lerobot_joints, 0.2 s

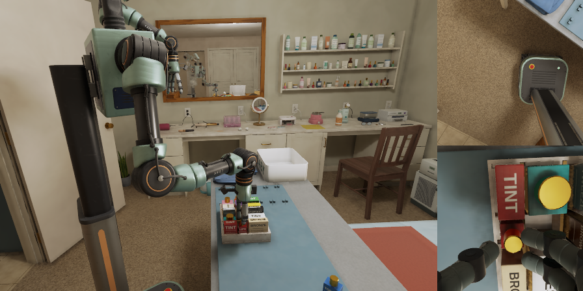R joints -14 18 105 19 -90 -55, 345 -312 110, 0 3 -100, 50 87 3, 19, tips 0 -18 145, 12 18 147, -12 17 146. L joints -4 145 128 -43 56 -65, 375 323 542, 0 0 -100, 0 -100 0, 126, tips 0 75 145, 12 -74 147, -12 -74 147. Torso joints 922. Base. Camera -119 -910 633, 50 81 -30, 85 -53 -3
{"right_j1.pos": -13.7, "right_j2.pos": 18.0, "right_j3.pos": 104.9, "right_j4.pos": 19.5, "right_j5.pos": -90.0, "right_j6.pos": -55.5, "right_grip.pos": 15, "right_thumb_x.pos": 0.0, "right_thumb_y.pos": -18.3, "right_thumb_z.pos": 145.1, "right_index_x.pos": 11.5, "right_index_y.pos": 17.6, "right_index_z.pos": 146.6, "right_middle_x.pos": -11.5, "right_middle_y.pos": 17.4, "right_middle_z.pos": 146.3, "left_j1.pos": -3.6, "left_j2.pos": 145.0, "left_j3.pos": 128.4, "left_j4.pos": -43.4, "left_j5.pos": 56.2, "left_j6.pos": -64.7, "left_grip.pos": 100, "left_thumb_x.pos": 0.0, "left_thumb_y.pos": 75.1, "left_thumb_z.pos": 145.4, "left_index_x.pos": 11.5, "left_index_y.pos": -74.1, "left_index_z.pos": 146.5, "left_middle_x.pos": -11.5, "left_middle_y.pos": -74.1, "left_middle_z.pos": 146.5, "t1.pos": 921.6, "forward.pos": 0.0, "left.pos": 0.0, "turn_left.pos": 0.0}

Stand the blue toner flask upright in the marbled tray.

{"right_j1.pos": -13.7, "right_j2.pos": 22.2, "right_j3.pos": 106.4, "right_j4.pos": 23.5, "right_j5.pos": -91.1, "right_j6.pos": -51.8, "right_grip.pos": 23, "right_thumb_x.pos": 0.0, "right_thumb_y.pos": -23.5, "right_thumb_z.pos": 145.1, "right_index_x.pos": 11.5, "right_index_y.pos": 22.5, "right_index_z.pos": 146.7, "right_middle_x.pos": -11.5, "right_middle_y.pos": 22.7, "right_middle_z.pos": 146.3, "left_j1.pos": -3.6, "left_j2.pos": 145.2, "left_j3.pos": 128.4, "left_j4.pos": -43.2, "left_j5.pos": 56.0, "left_j6.pos": -64.8, "left_grip.pos": 100, "left_thumb_x.pos": 0.0, "left_thumb_y.pos": 75.2, "left_thumb_z.pos": 145.4, "left_index_x.pos": 11.5, "left_index_y.pos": -74.1, "left_index_z.pos": 146.5, "left_middle_x.pos": -11.5, "left_middle_y.pos": -74.1, "left_middle_z.pos": 146.5, "t1.pos": 921.6, "forward.pos": 0.0, "left.pos": 0.1, "turn_left.pos": 0.0}
